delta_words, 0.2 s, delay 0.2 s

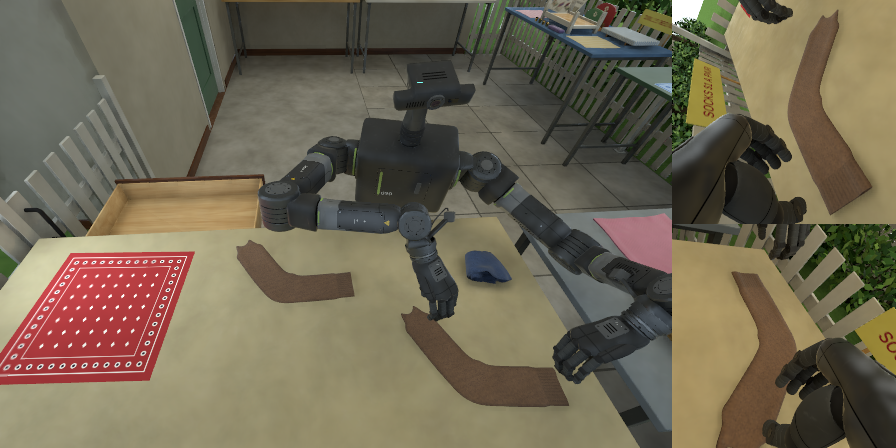R 247 666 385, 1 100 0, 56 0 -83, 36, tips 15 21 124, 21 72 126, 4 72 125, -13 73 122, -28 75 109. L 513 665 238, 0 95 -31, 100 0 0, 40, tips 15 -20 124, 21 -74 125, 4 -74 125, -12 -75 122, -28 -76 109. Base. Camera 902, 1 72 69, 100 -2 0

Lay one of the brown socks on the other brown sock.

R right 3 up 1 away 2 tipaway 0 open 1t500501500i500499500r500500500l500499500 L right 3 away 2 tipaway 0 open 1t500500500i500500500l500500500 B509491493
